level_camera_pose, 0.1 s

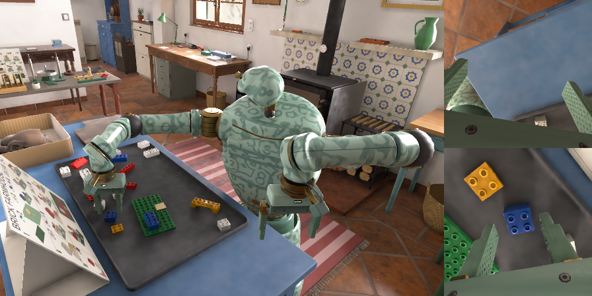R -332 615 740, 0 100 0, -99 -1 -12, 49. L 172 481 516, -1 100 -1, -100 -1 -9, 110. Base. Camera 664, 2 46 89, 100 -4 0
R417654435500600500401499488049 L543620379499600499400499491110 B500500500

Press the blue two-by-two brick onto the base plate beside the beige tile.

R417656435
